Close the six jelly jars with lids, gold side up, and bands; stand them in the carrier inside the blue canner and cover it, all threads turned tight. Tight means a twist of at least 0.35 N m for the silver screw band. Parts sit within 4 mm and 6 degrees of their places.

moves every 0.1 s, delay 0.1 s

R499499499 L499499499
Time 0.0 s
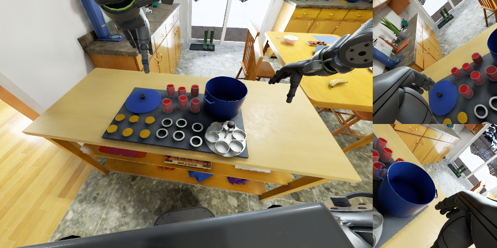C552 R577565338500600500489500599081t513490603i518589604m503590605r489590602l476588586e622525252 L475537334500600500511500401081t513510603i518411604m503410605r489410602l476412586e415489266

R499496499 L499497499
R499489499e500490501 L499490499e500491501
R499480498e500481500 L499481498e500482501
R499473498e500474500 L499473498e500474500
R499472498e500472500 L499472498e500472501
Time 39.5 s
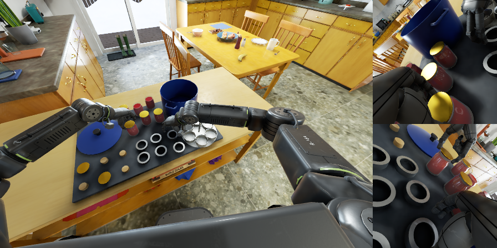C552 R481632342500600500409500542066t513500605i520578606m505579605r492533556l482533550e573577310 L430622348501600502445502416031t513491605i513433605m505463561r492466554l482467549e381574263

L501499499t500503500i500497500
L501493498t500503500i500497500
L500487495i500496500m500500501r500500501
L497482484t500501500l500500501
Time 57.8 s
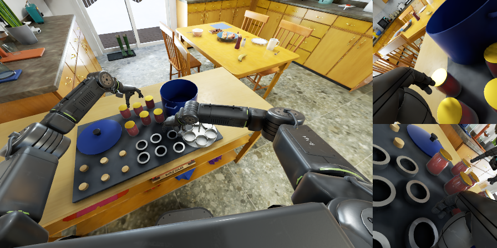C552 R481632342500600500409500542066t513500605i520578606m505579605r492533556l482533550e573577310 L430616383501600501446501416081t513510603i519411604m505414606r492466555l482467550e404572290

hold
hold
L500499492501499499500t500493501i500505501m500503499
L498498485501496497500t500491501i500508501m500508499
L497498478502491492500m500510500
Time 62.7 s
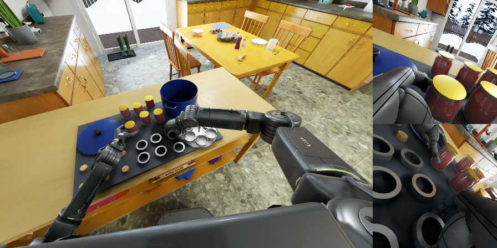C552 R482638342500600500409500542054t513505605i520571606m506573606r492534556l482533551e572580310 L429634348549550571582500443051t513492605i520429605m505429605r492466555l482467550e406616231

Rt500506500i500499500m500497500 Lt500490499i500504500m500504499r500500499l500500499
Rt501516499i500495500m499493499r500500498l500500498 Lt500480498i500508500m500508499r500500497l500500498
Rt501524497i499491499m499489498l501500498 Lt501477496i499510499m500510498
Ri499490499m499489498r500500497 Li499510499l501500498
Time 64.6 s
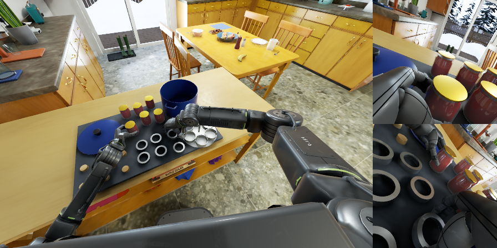C552 R482634342500600500408500539050t513508604i520570605m505571605r492536547l482535543e573578310 L429634348549550571582500443048t513490604i520430605m505430605r492465547l482465543e406616231

R501472493500478500500 L502491499
R501474493500476500500 L509485497500503500500t500484498m500508498
R502476492500475500500 L520479494500507500500i499507499
R502476491500475500500 L530478491500513500500t503485499
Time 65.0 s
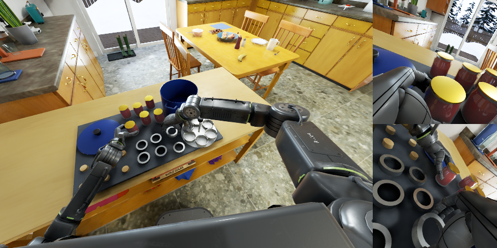C552 R482626340500600500401500516050t513508604i520569605m505570605r492536547l482535543e574573311 L431631347550550570581500442048t511490604i519431605m505430605r492464547l482465543e406615231

R502477491500475500500 L535482489500519500500m500508499
R502477491500474501500e495489505 L537487489501524500500
R502478491500474501500e493491505 L537491489500526500500t503481498i500508500m500509499
R502477491500474500500 L537493489500527500500t503479496i500509499m500510498
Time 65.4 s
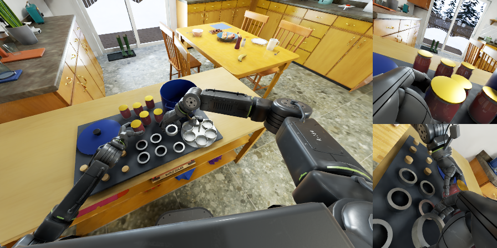C552 R482619337500600500401500489050t513508604i520569605m505570605r492536547l482535543e573569313 L442627344564550558567500426048t512491605i519431605m505430605r492464547l482465543e399611233

R502477491500475500500 L537493490500527500500
R502477491500475500500 L537494490500528500500
R502478491500475500500 L537494490500528499500t503481497
R502477491500474500500e486489506 L537494490500527499500t503483498i500508500m500509499
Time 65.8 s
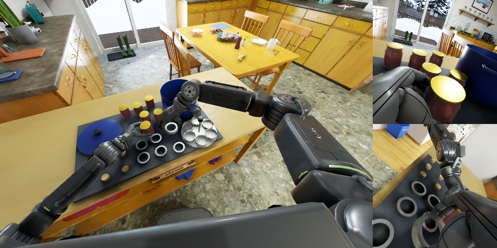C552 R483612335500600501407500463050t513508604i520569605m505570605r492536547l482535543e570567314 L455625341578551537543500410047t512490604i519430605m505430605r492464547l482465543e390602239

R502477491499474500500e485483507 L537494490500527499500t503485499i500507500m500508499
R502476491499478500500e488477507 L537494490500527500500t502487499i500506500m500507499
R502477491500483500500e492474506 L538494490500527500500t502488499m500506499
R502481492500489500500e496477504 L539494489500524500500t502486498m500507498
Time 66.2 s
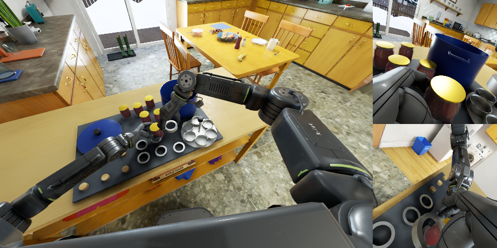C552 R483605332499600500419500442050t513508604i520569605m505570605r492536547l482535543e567561316 L467624337586550513516500401048t513491605i520430605m505430605r492464547l482465543e386592251

L542494488500518500500t503482497i499508499m500509498
L541494487500512500500t503481497i499509499e509497525
L536495489500507500500t503480497m500510498
L526496492t502481497
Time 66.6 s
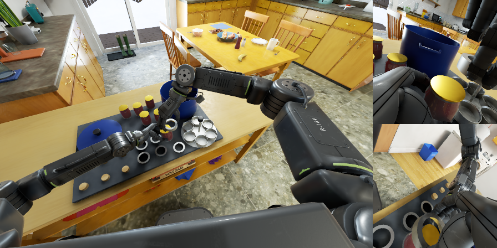C552 R483602331500600500422500438050t513508604i520569605m505570605r492536547l482535543e567557316 L479623333587550499499500400048t513490605i519430605m505430605r492464547l482465543e387589259

R501499499 Lt502482497m500509498
hold
Lt502483498i500508500
Lm500508499
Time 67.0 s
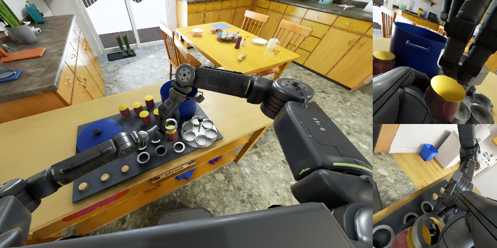C552 R483602331500600500422500438050t513508604i520569605m505570605r492536547l482535543e567557316 L482622332587550498498500400048t513490604i519430605m505430605r492464547l482465543e388591260

Lt502484498
Li500507499
hold
hold
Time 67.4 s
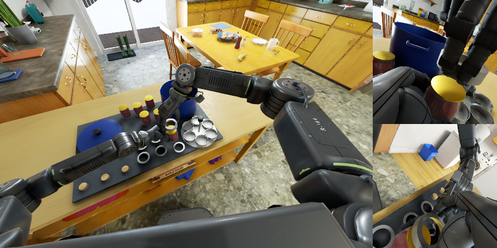C552 R483602331500600500422500438050t513508604i520569605m505570605r492536547l482535543e567557316 L482622332587550498498500400048t513490605i519430605m505430605r492464547l482465543e388591260

R500502499 L500499498500500501500
R500506499 L500499498500500502500
R500512500 L500498498499500502500
R500517500 L500498499499500502500
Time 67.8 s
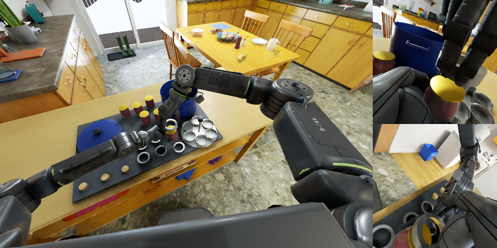C552 R483604332500600500422500438050t513508604i520569605m505570605r492536547l482535543e566558316 L482622332586551498498499400048t513490604i520430605m505430605r492464547l482465543e388591260

R501519500 Lt501485499
R501518499 Lm500507499
R501514499
R500511498500503500500t502527495i498487499m500487497 L501499498500499500500t503482497i500508499m500509498
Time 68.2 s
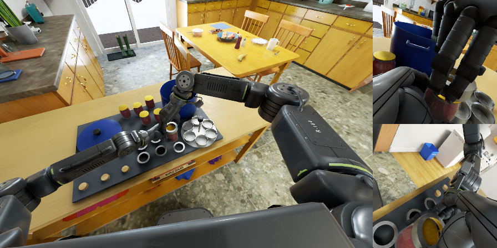C552 R483609332500600500422500438050t513508604i520569605m505570605r492536547l482535543e566561316 L482622332586552498498498400048t512491605i520431605m505430605r492464547l482465543e388590260

R500507499500517500500t503540488i498480497m500480494l500500501 L502499496500491500500t503479497i499509500m500510498
R501504499500535500500t504545484i498477496m500477493e524494495 L503498495500481500500t505479496
R501502499501553499500t504547483i498475495m500475493 L503498494500469500500
R502501498501566500500 L502497495501461500500t506481497
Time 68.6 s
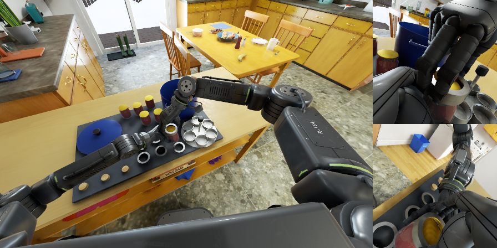C552 R483611332501600500408501461048t513509604i520569605m506570605r492536547l482535543e571560315 L483623331585552509512498401047t512489605i519429606m505429606r492464547l482465543e393600253

R501501497500571501500m499475492l500500499e525480494 L500497495501456500500t505484497i500510499
R500500497500573502500t504545484i497476495e516495495 L499497496501455500500t504485498
R498499498500574503500t505542486i497479496m498478494 L500498496500454500500t502485498
R498499499501578503500t505537489i497481497m499481495 L501498496500452500500m500509498
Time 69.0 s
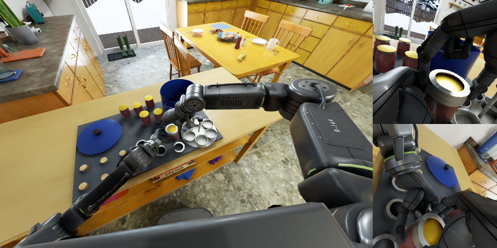C552 R483612332503600499406503535048t511509605i520569605m506570605r492536547l481535542e577557314 L483623332573552545553499415048t513491605i519431605m505430605r492464547l482465543e412619240

R498499500502578503500t505534491i498483497m499482495e471506509 L502500496500453499500i500507499e592530474
R498498500502573502500t505531493i498484498m500483496e458487513 L503501496501456500500t504483498m500506499e585519482
R498498500502558502500e459474513 L503502496501466500500i500505500
R499497500502537501500 L502501497501478500500e542504495
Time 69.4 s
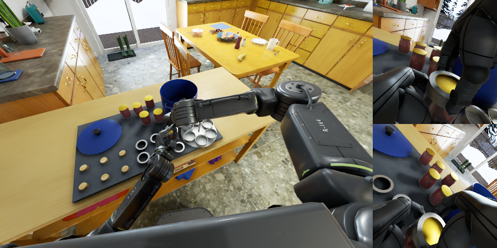C552 R482612332500600499456501590049t513509605i520570606m506571605r492536547l481535542e568556317 L482623332546552572585498447048t513492605i519431605m505431605r492464547l482465543e438627233

Rt504534491i498481497m499481495 Lt503481498i500506500
Rt504540488i498478496m499478494 Lt502481497i500508499m499508498
Rt504543485i498476495m499476493 Lt502480497
Rt504545483i498475494m499475492
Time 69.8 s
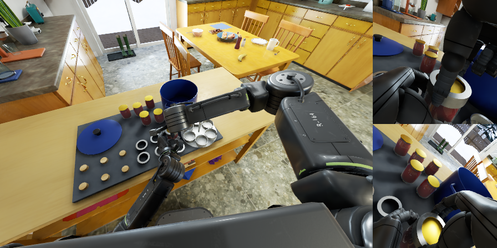C552 R483612332500600500471500596048t513509605i520569606m505570605r492536547l481535542e564552318 L483624332538552577590499456048t514491605i520431605m505431605r492464547l482465543e443627232

Lt501482498
Rt504544484 L500501499t501491499i500504500m500504500
R500498499500499500500t504542485i497477495m500477493 L500501499500501500500t500500499i500500501m500500501
R500498499500489500500t504540487i497479496m500478494e506488500 L499501499502507499500t500501500i500499500m500499500
R500498499500473500500t503536490i498481497m500480495 L497501499505516498500t500501500i500498500m500498500
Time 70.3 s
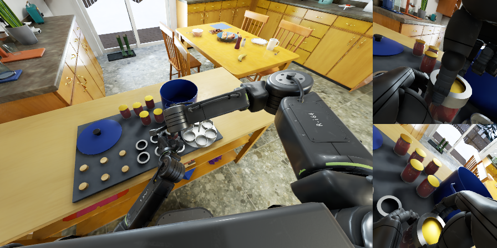C552 R483612332500600500469500595048t514509605i519569605m505570605r492536547l481535542e564552318 L483624332539552576589499455050t514492604i520430606m505429605r492464547l482465543e442627232

R500498499500454500500t502534491i498482497m500482495 L495501500507527497500t500502500i500498499m500498499
R501499498500437500500t501533492i498483497m500483496 L494500501505537497500t500503500i500497500m500497500e420484510
R501498498500430500500t501532492 L494499502503541498500t499506500i500495500m500495500r500501503l500501503e412475521
R501497499500430501500e518481494 L495498502501541499500e414467530
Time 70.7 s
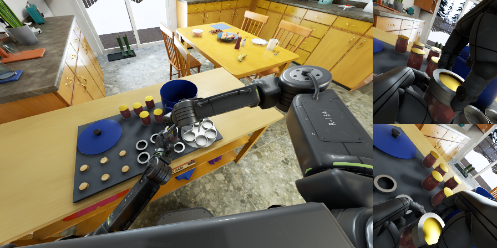C552 R483613332502600499424502564049t514508605i519570605m505570605r492536547l481535542e572547316 L482625332563546562570500429057t514496604i520426605m505426605r492464547l482465543e422623233

R500496501500435502500t502537490i499481497m500481495 L495498502500539499500r500502506l500502505e422459534
R499495503500437503500t502540488i499478496m500479494e503517500 L496498502500538500500t499501500l500501503e429452539
R499495502500437503500t502542486m500478493e495536502 L496498502500538500500t499500500r500500503e435444545
R499496501500436503500e486543504 L497498503500538500500r500500502l501500501e443436552
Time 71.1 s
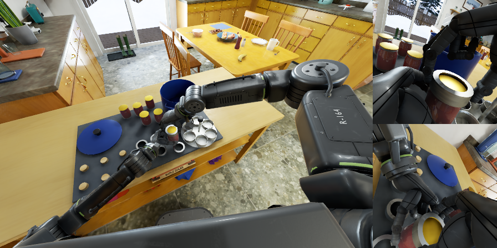C552 R483612332503600500400503502048t513509605i520569605m505570605r492536547l481535542e574548315 L483624332583546532535500407063t513499604i520424605m505423605r492466553l482467547e401611244

R500497499499436503500t503541487e474535506 L497499504499536500500t500499500r500500502l501500501
R500497498499444503500t503540488m500478494 L494498504499531499500t500495500i500505500m500505500r500500502l501500502
R500497497499460502500 L492498504500521500500t500494500l500500502
Rt503538488i498480496m500479494 L492498503500511500500t500494500i500505500m500505500r500500501
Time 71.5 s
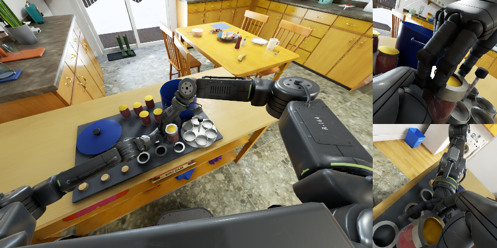C552 R483612332501600500417500445048t512509605i520569605m505570605r492536547l481535542e567557316 L483624331589545501501499400056t513495604i520427605m505426605r492466555l482467549e388591260

R500498497500490501500t503537489m500480494 Lt500495500i500505500m500505500
R501498498500503500500t503537490i498481497 L501498498500498500500i500502500m500502500
R501499499500521500500t503536490m500481495 L504499496500489500500t501481498i499509499m500509499r500500499l500500499
R501499499500540500500e525488495 L504500495500478500500t503464492i498517498m499516497r500500497l500500498
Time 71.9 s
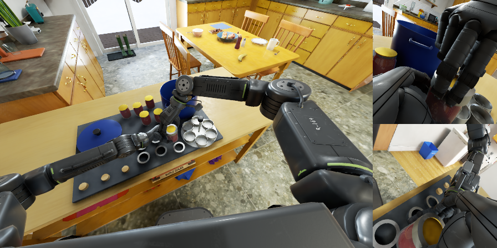C552 R483612332500600500418500443049t512508604i520569605m506570605r492536547l481535542e567557316 L482624332589545500501499400049t512491604i520430605m505430605r492466555l482467550e388589260

R501499499501555500500 L503499494500469500500t504459487i498521496m499519494l501500498e539570444
R500498498501563501500 L500499495501462500500t503466491i499519497m500516496l501499498e552572441
R500498497500565502500e518471495 L499499495501459500500t502473494i500515498m501513497r500500498l501499498
R499498497500565503500e513494496 L499499496501458500500t501481496i500512499m501510498r500500498e548545461
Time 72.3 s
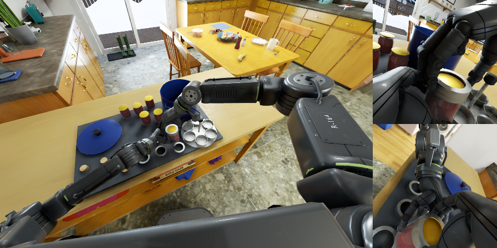C552 R483612332503600501400503500049t513508604i520568605m507570605r492536547l481535542e575549315 L483624332584546529533499405047t513489605i520429605m505430605r492466552l483466547e400610244

R499498497499567503500 L500499496500458500500t501489499i500507500m500506500r500500498l500500498e582550454
R498498499500573502500 L501498496501455500500t501493500i499505500m500503500r500500498l500500498e596545456
R498497501501576502500e476517507 L501499495500454499500t502494500i499502500m500502500r500500498e604540460
R498497501502574502500e461499510 L501499495500456500500t503495500i499501500m500501500r500500498l500500498e587524478
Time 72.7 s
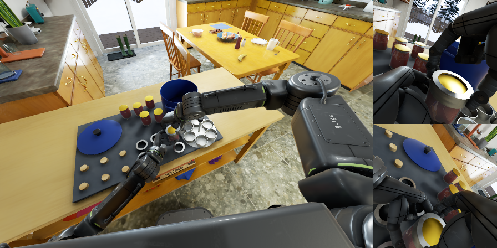C552 R483613332502600498425503566049t511508604i520569606m506570605r492536547l481535542e574553315 L483624332564546562570500428049t511493605i520431605m505431605r492466550l482466545e424624231

R498497501503562502500t506536490e457483510 L501499495500463500500t502496500m500500499r500500499l500500499e567512492
Re465477507 Lt499499500i501500500m500499500r500500501l500500501
R500498500502514500500t507537490e484479503 L500499499501491500500t499500500i501499500l500500501e514501501
R501498499501486499500 L499499500500508500500t499501500i500499500m500499501
